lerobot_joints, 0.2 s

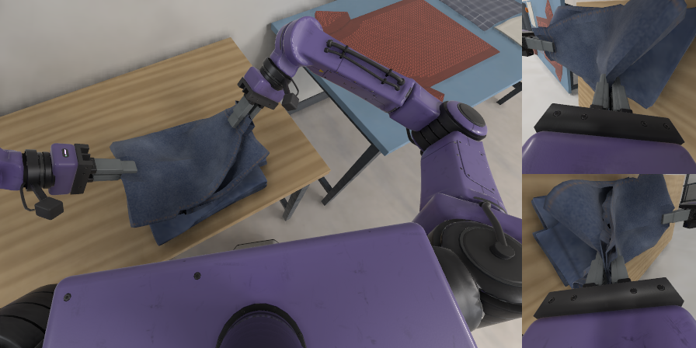R joints 70 39 114 103 -42 -88 65, 442 -1 1008, -25 67 -70, -23 66 72, 14. L joints 115 113 68 140 -42 -76 65, 350 249 1005, 24 -68 -70, -23 66 -72, 9. Torso joints 735. Base. Head -9 66. Camera 110 -9 1428, 40 -6 -91, -15 -99 0
{"right_j1.pos": 69.9, "right_j2.pos": 39.1, "right_j3.pos": 114.1, "right_j4.pos": 103.3, "right_j5.pos": -41.8, "right_j6.pos": -88.3, "right_j7.pos": 65.0, "right_grip.pos": 15, "left_j1.pos": 115.4, "left_j2.pos": 112.9, "left_j3.pos": 68.4, "left_j4.pos": 140.5, "left_j5.pos": -41.5, "left_j6.pos": -76.5, "left_j7.pos": 65.1, "left_grip.pos": 10, "t1.pos": 735.2, "forward.pos": 0.0, "left.pos": 0.0, "turn_left.pos": 0.0, "pan.pos": -8.6, "tilt.pos": 65.9}

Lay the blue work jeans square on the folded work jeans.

{"right_j1.pos": 69.6, "right_j2.pos": 39.2, "right_j3.pos": 114.2, "right_j4.pos": 103.4, "right_j5.pos": -42.0, "right_j6.pos": -88.1, "right_j7.pos": 64.5, "right_grip.pos": 8, "left_j1.pos": 115.3, "left_j2.pos": 113.1, "left_j3.pos": 68.2, "left_j4.pos": 140.5, "left_j5.pos": -41.7, "left_j6.pos": -76.3, "left_j7.pos": 65.0, "left_grip.pos": 5, "t1.pos": 735.4, "forward.pos": 0.1, "left.pos": 0.0, "turn_left.pos": 0.0, "pan.pos": -8.6, "tilt.pos": 65.9}
